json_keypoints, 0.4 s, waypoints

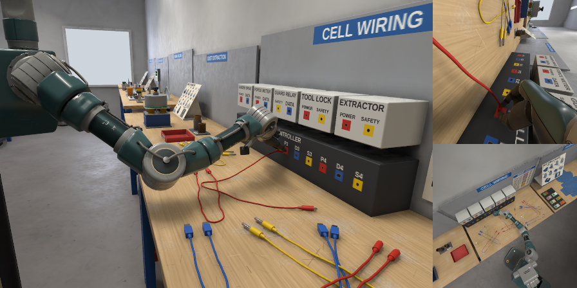R 728 -356 74, 76 -25 -60, 32 95 1, 4, tips 14 34 124, 17 61 126, 7 45 62, -10 43 56, -22 42 51. Base. Camera -65 -940 339, 63 74 -25, 76 -64 1
{"arm": {"points": [636.7, -325.4, 146.0, 723.7, -367.1, 73.6, 731.6, -344.1, 73.9], "thumb": [14.3, 33.7, 124.0], "index": [16.6, 60.7, 126.4], "middle": [6.6, 45.3, 62.3], "ring": [-10.1, 43.0, 55.9], "little": [-22.0, 41.7, 50.6]}, "base": [0.0, 0.0, 0.000]}

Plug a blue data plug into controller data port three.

{"arm": {"points": [572.3, -302.5, 171.9, 658.1, -347.9, 99.6, 668.6, -317.5, 100.0], "thumb": [15.2, 27.5, 124.0], "index": [15.5, 66.4, 125.1], "middle": [6.6, 43.5, 72.0], "ring": [-10.1, 39.7, 62.1], "little": [-21.5, 39.5, 56.4]}}
